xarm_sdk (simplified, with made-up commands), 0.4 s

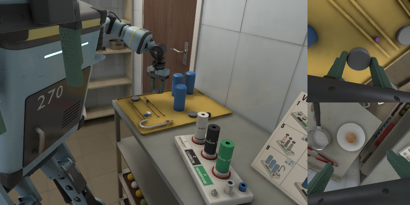R 320 -290 432, 0 0 -100, 0 100 0, 110. L 214 583 74, 0 0 -100, -96 30 0, 46. Base. Camera 500 -466 536, -25 86 -44, 95 30 4
right.set_servo_cartesian([319.5, -290.4, 431.6, 179.9, 0.0, 180.0])
right.set_gripper_position(850)
left.set_servo_cartesian([213.7, 582.6, 74.4, -179.9, 0.3, -107.2])
left.set_gripper_position(356)
base.move(0.0, 0.0, 0.0)

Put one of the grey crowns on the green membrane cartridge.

right.set_servo_cartesian([319.8, -290.4, 431.2, 179.9, 0.0, 180.0])
left.set_servo_cartesian([244.5, 539.8, 151.8, -180.3, 0.6, -107.2])
left.set_gripper_position(274)
base.move(-0.1, 0.0, 0.0)
